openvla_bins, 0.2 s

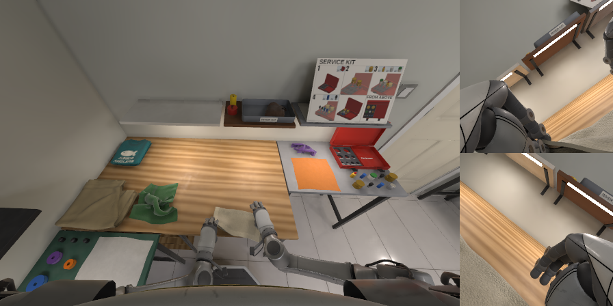R 126 316 791, -8 23 97, -15 -97 22, 56, tips 13 14 134, 25 87 135, 7 87 135, -11 87 131. L -72 338 742, 6 -6 100, -6 100 6, 0, tips 17 -43 134, 26 -54 136, 6 -52 136, -11 -51 132. Base. Head 0 48. Camera 837, 0 -67 -74

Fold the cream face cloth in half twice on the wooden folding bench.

128 127 129 127 128 128 146 129 129 128 128 128 128 128 128 128 128 128 128 127 136 128 130 128 128 0 128 128 128 128 128 128 128 128 128 128 128 128 128 128 128 128 128
